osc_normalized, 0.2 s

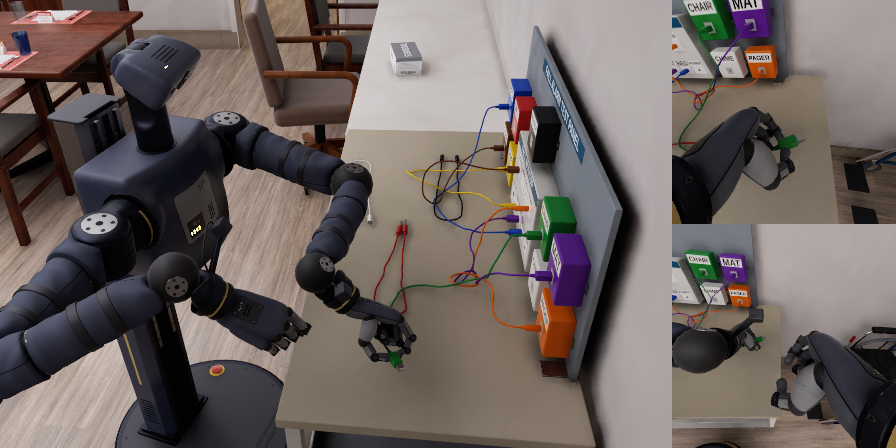R 438 -248 225, 4 50 -86, 100 -7 0, 14, tips 17 26 106, 17 67 108, 7 43 75, -10 40 66, -21 39 60. L 589 -130 77, 33 -39 -86, -76 -65 0, 3, tips 19 -36 106, 18 -63 109, 6 -45 63, -10 -41 57, -22 -42 51. Base. Camera 808 -891 941, -32 76 -57, 93 36 -4

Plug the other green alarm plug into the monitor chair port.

[0.000, 0.000, 0.000, 0.000, 0.000, 0.000, 0.71, 0.000, 0.000, 0.000, 0.000, 0.000, 0.000, 0.000, 0.000, 0.000, 0.000, 0.000, 0.000, 0.000, 0.000, 0.000, 0.002, -0.001, 0.018, 0.000, 0.000, 0.000, 1.00, 0.000, 0.000, 0.000, 0.000, 0.000, 0.000, 0.000, 0.000, 0.000, 0.000, 0.000, 0.000, 0.000, 0.000, 0.000, 0.000, 0.000, 0.000]
